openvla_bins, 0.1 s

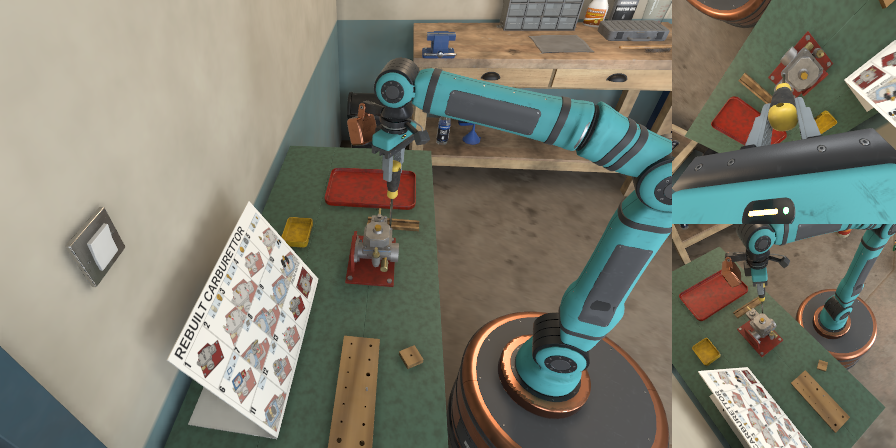R 138 -127 1013, 4 74 67, -66 52 -54, 31. Camera 871, -4 -75 -66

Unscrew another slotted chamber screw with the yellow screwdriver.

128 128 128 126 97 100 50
